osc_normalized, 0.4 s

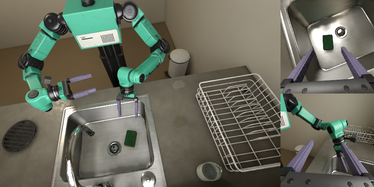R 417 -37 1149, -27 95 -13, 96 27 -3, 80. L 519 97 956, 50 -15 -86, -29 -96 -1, 80. Camera 847 182 1659, -54 0 -84, 14 99 -9

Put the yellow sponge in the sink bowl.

[0.000, 0.000, 0.000, 0.000, 0.000, 0.000, -1.00, -0.001, 0.000, 0.006, 0.000, 0.000, 0.000, -1.00]
